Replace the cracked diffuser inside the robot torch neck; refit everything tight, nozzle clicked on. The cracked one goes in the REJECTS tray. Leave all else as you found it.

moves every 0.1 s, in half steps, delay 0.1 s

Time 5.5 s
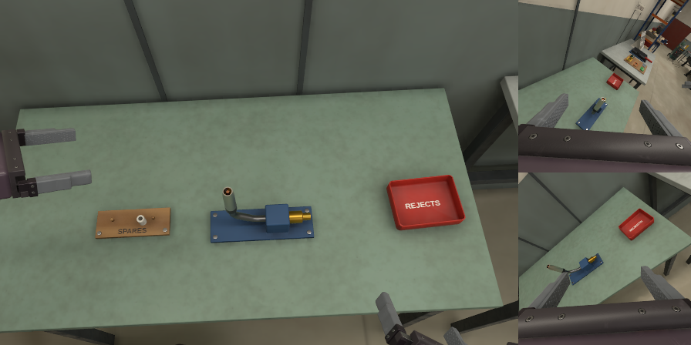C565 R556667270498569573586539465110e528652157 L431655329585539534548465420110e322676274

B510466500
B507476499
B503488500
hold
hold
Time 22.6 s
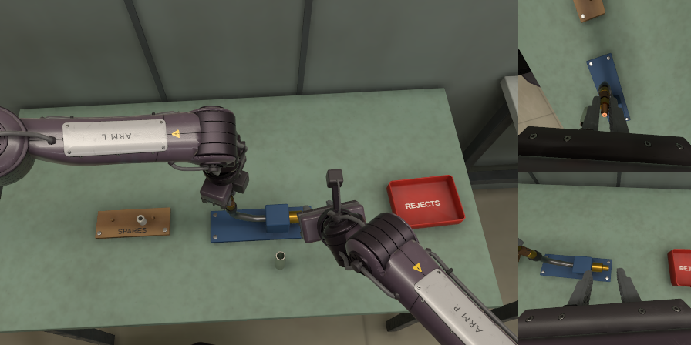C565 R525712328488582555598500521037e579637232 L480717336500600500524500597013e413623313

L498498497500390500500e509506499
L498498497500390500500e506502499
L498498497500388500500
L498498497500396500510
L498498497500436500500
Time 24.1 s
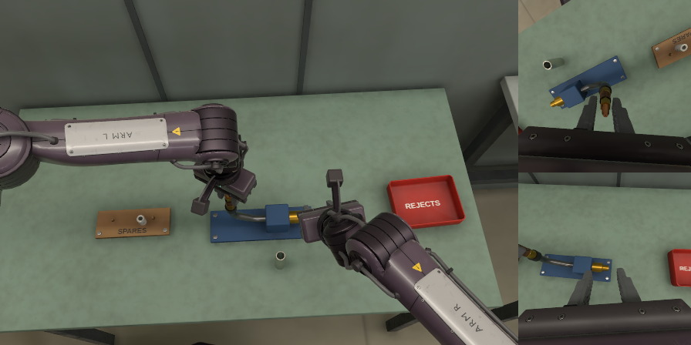C565 R525712328488582555598500521037e579637232 L480717335500600500418500557023e413624313

L496498498500612500500
L497498499500612500500
L497498499499614498500
L496498498499612498500e517470486
L496498498500612500500
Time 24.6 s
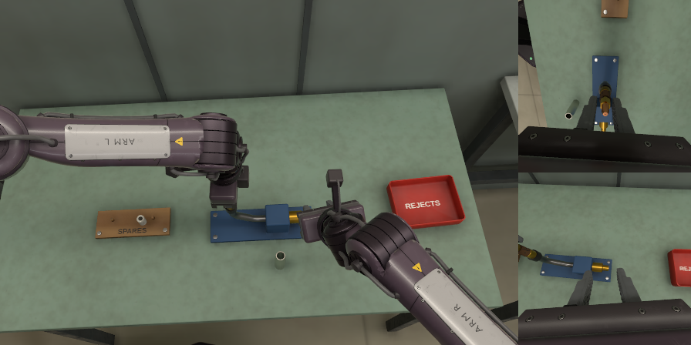C565 R525712328488582555598500521037e579637232 L480717335500600500512500599023e415616311

L498498497500612500500
L496500498500612500500e511490491
L497498499502612499500e504502500
L497498499501612497500e501506502
L497498499499612498500e503506501
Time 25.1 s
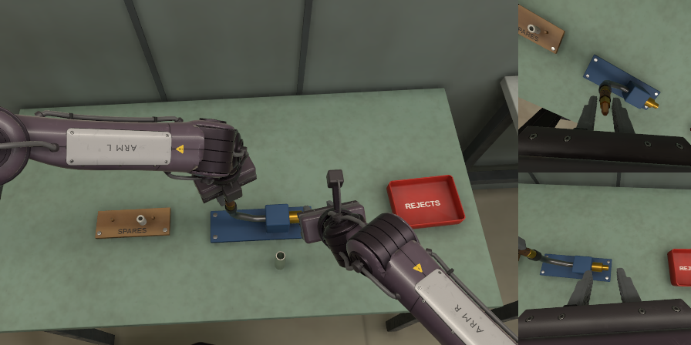C565 R525712328488582555598500521037e579637232 L480717335500600500594500535023e418610308

L497498499500612500500e506504499
L498498497500612500500e509504499
L498498497500612500500e504504500
L499498498500614500500e503504501
L497500499500614500500e504502500
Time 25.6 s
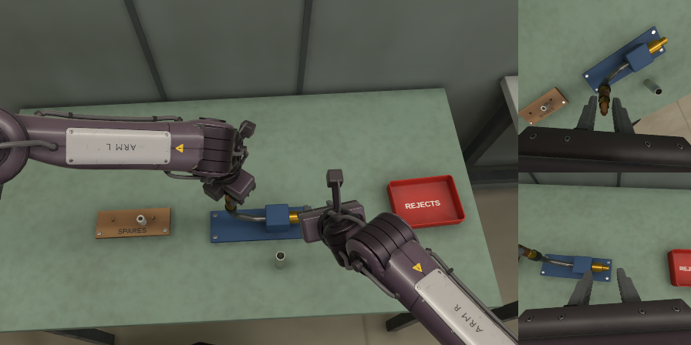C565 R525712328488582555598500521037e579637232 L480717335500600500575500434023e418610308

L496500498499612498500e504502500
L496498498499612498500e503500498
L497498499500612500500e503502498
L496498498500612500477e504504500
L498498497500612500500e503504501
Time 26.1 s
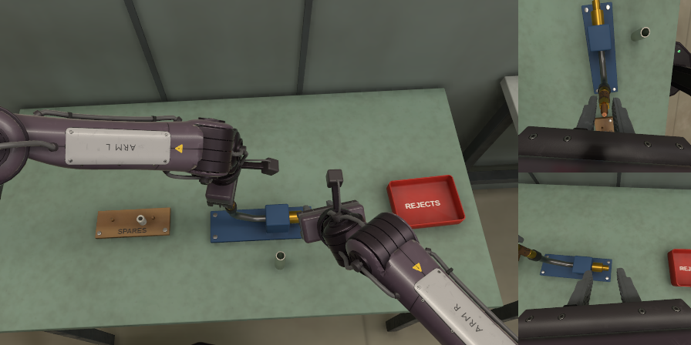C565 R525712328488582555598500521037e579637232 L480717335500600500475500403023e419609307

L497498499500604500500
L497500499500564500500
L496500498500522500500
hold
hold
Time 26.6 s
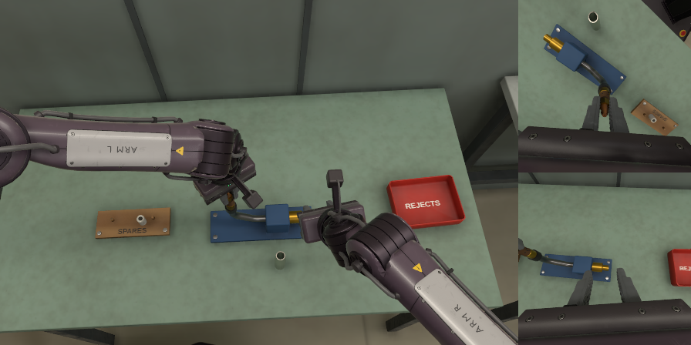C565 R525712328488582555598500521037e579637232 L480717335500600500417500444013e420608306

hold
hold
L496500498500452500500
L496500498500404500500
L496500498500388500500
L496500498500386500500
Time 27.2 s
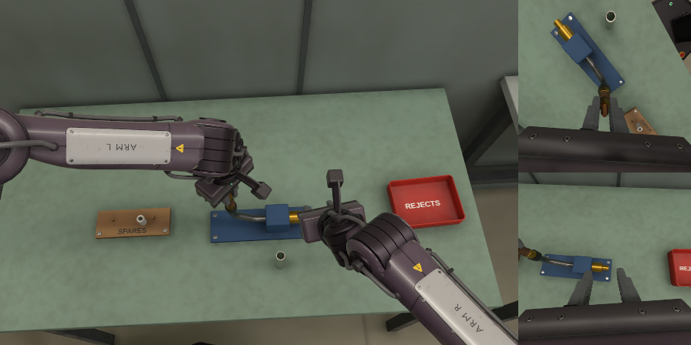C565 R525712328488582555598500521037e579637232 L480717335500600500443500418013e418611308

L496500498500386500500
L496500498500386500500
L495498496500386500500
L495498496500388500500
L497498495500388500500
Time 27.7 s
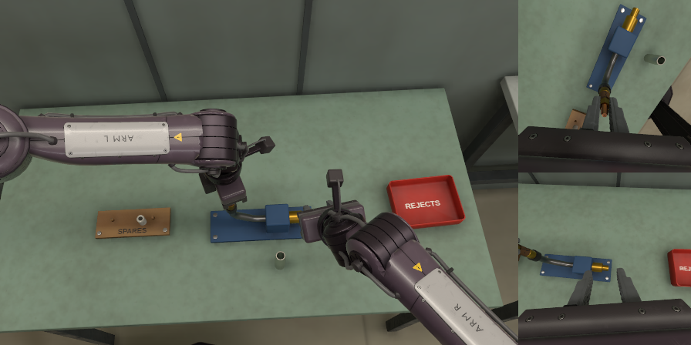C565 R525712328488582555598500521037e579637232 L480717336500600500547500412013e414620312

L497500495500388500500e505514501
L497500495500388500500e508500498
L497500495500386500500e506502499
L497498495500386500500e506502499
L497498495500388500500e508498498
